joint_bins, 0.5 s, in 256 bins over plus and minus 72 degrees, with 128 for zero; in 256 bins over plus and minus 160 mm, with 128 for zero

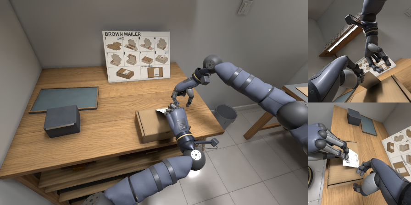R joints 84 23 -76 56 95 -76 -20, 653 -111 952, -23 -10 -97, 56 80 -21, 31, tips 15 24 125, 24 70 125, 6 69 125, -10 40 66, -21 39 60. L joints 50 13 -78 102 -42 -82 84, 605 -33 970, 85 0 -53, -53 -4 -85, 0, tips 14 -39 124, 24 -49 125, 7 -51 125, -10 -43 56, -22 -42 51. Torso joints 656. Base. Camera 229 212 1437, 66 -28 -70, -29 -95 11

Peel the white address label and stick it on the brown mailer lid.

126 117 127 124 123 132 134 83 128 128 128 128 128 128 128 128 128 128 128 128 128 128 128 121 128 124 128 120 126 132 0 128 128 128 128 128 128 128 128 128 128 128 128 128 128 128 128 128 128 128
